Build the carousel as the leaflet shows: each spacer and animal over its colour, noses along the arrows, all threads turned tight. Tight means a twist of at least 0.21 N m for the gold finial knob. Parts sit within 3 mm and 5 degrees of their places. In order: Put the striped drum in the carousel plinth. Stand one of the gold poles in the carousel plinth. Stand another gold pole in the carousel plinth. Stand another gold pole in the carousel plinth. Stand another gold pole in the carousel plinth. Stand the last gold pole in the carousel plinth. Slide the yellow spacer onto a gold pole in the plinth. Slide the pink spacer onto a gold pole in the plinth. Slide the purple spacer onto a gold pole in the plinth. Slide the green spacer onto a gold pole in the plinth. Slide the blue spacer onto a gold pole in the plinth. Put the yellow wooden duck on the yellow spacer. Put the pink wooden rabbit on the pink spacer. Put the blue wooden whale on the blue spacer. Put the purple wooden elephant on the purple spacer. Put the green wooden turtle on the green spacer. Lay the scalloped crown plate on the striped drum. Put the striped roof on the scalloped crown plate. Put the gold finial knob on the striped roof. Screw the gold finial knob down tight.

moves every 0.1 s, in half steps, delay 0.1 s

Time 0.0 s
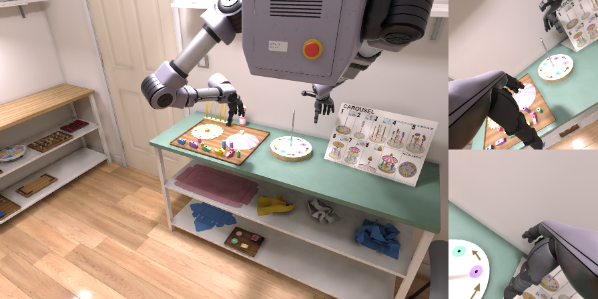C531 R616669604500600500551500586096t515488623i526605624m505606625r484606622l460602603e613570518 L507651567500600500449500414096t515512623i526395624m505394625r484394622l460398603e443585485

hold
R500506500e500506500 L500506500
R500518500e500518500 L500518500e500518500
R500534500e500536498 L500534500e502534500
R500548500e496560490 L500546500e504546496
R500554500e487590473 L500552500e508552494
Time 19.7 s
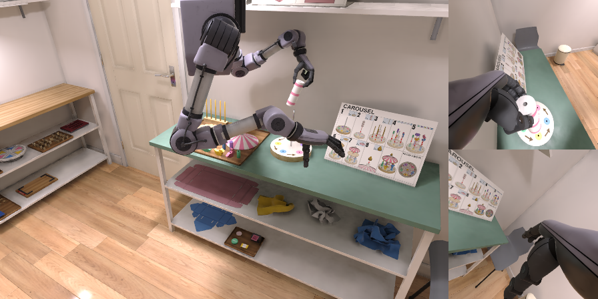C531 R578644469536592487593465510096t515488623i526605624m505606625r484606622l460602603e460626480 L589627610460587471413474542032t515477624i523430625m505431625r488458556l472461551e516616653

L513490475495550472500
L511496474495546474500
L509502478495542476500
L505506484495534480500
L502506490497524484500
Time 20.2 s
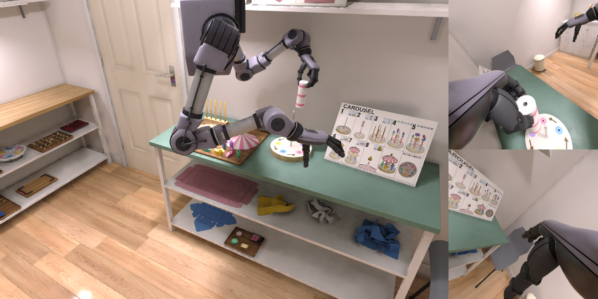C531 R578644469536592487593465510096t515488623i526605624m505606625r484606622l460602603e460626479 L592626604472594482435496576032t515477624i523430625m505431625r488458556l472461551e522619646

L502504494498512492500
L500502498500504498500
hold
hold
L482500499498500502500
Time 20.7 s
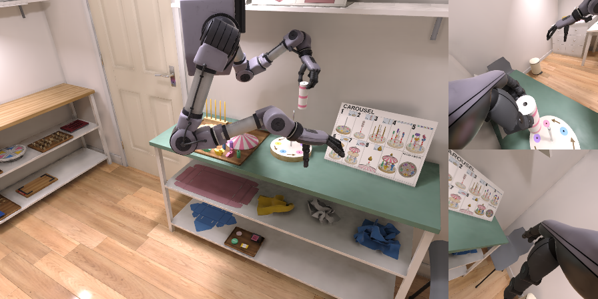C531 R578644469536592487593465510096t515488623i526605624m505606625r484606622l460602603e460626479 L592627603476596483442500581032t515477624i523430625m505431625r488458556l472461551e522620645

L464500499496500504500
L456500500496500506500
L462502498494500504500
L478508499496500502500
L492512502
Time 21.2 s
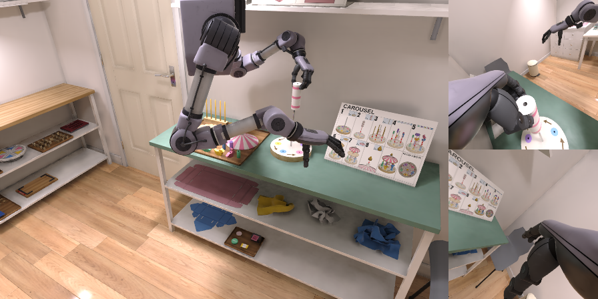C531 R578644469536592487593465510096t515488623i526605624m505606625r484606622l460602603e460626479 L583627603473594480442501581032t515477624i523430625m505431625r488458556l472461551e514616653

L500512500
L500512500
L500510500
L502508500
hold
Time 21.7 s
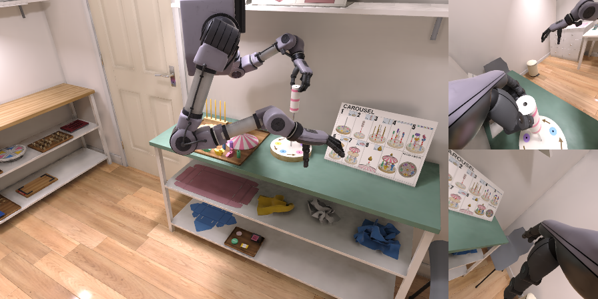C531 R578644469536592487593465510096t515488623i526605624m505606625r484606622l460602603e460626479 L583630603473594479442501581032t515477624i523430625m505431625r488458556l472461551e512617653

hold
L500500500
hold
L500502500
L500520500
L500542500
L498562500
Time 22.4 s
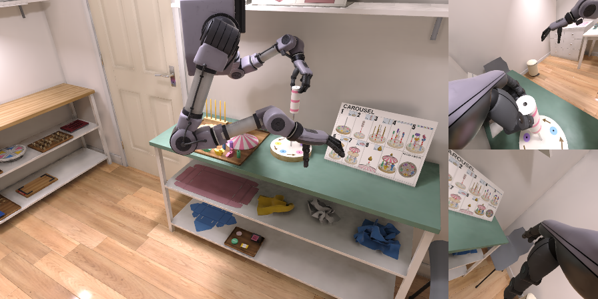C531 R578644469536592487593465510096t515488623i526605624m505606625r484606622l460602603e460626479 L583632603473594479442501581032t515477624i523430625m505431625r488458556l472461551e511618652

L496580500
L496590500i499513497m500504499r500499500l500499499
L496590500
L494594498
L496588496
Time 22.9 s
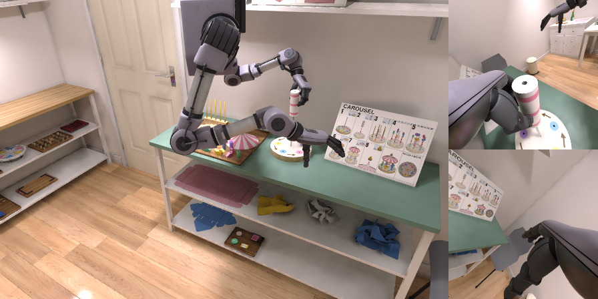C531 R578644469536592487593465510096t515488623i526605624m505606625r484606622l460602603e460626480 L584652603473594479442501581029t515476624i523428625m505435624r488458556l472460551e506625641

L496586498
L496582498
L494580496t505482496i499514497m500503499
L496570496
L494552496
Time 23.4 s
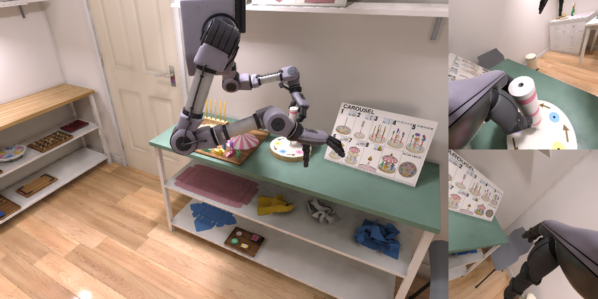C531 R578644469536592487593465510096t515488623i526605624m505606625r484606622l460602603e460626479 L584674603473594479442501581029t513476624i523429625m505435624r488457556l472460550e504629632

L494538496t504486497i499510498m500502499
Lt502495499i500503499m500501500
L494508494t500500499i500499500m500499500
Lt501500500
Lt501500500i500499500m500499500
